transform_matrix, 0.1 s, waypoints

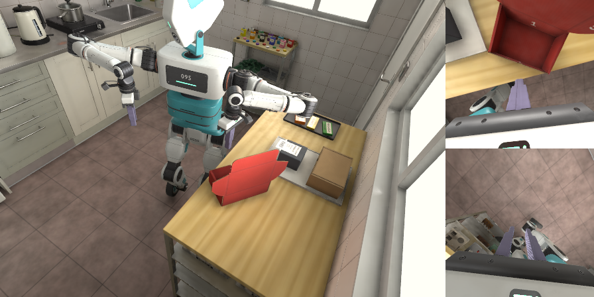R 299 -208 164, -1 0 -100, -87 -49 1, 32. L 287 263 164, 0 0 -100, 94 -34 0, 0. Base. Camera 1105 435 932, -71 -17 -69, -31 95 8
right matrix: 0.491 -0.871 -0.006 0.299 -0.871 -0.491 -0.004 -0.208 0.001 0.007 -1.000 0.164; gripper: 0.032
left matrix: 0.342 0.940 0.000 0.287 0.940 -0.342 -0.002 0.263 -0.002 0.001 -1.000 0.164; gripper: 0.000
base: 0.000 0.000 0.000

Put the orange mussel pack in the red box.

right matrix: 0.498 -0.867 -0.004 0.300 -0.867 -0.498 -0.003 -0.208 0.000 0.005 -1.000 0.164
left matrix: 0.345 0.939 0.003 0.287 0.939 -0.345 0.002 0.263 0.003 0.002 -1.000 0.164
base: 0.000 0.000 0.187
